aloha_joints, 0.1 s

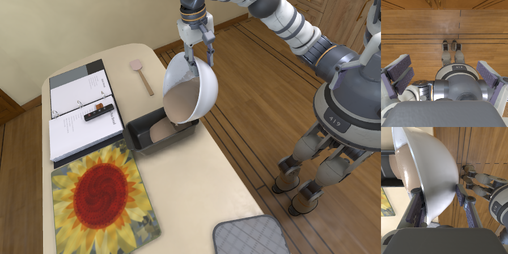R joints 154 19 46 39 -43 -116 101, 443 -271 244, -5 0 -100, -100 0 5, 46. L joints 171 22 75 80 -30 -111 62, 265 95 291, 0 0 -100, 0 -100 0, 120. Torso joints 421. Camera 660 226 656, -16 -58 -80, -89 43 -13
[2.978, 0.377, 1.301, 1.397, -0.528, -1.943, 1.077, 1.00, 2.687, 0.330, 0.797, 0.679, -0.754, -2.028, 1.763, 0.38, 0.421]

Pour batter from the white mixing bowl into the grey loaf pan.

[2.971, 0.380, 1.298, 1.404, -0.529, -1.938, 1.076, 1.00, 2.711, 0.320, 0.755, 0.692, -0.726, -2.006, 1.765, 0.37, 0.422]
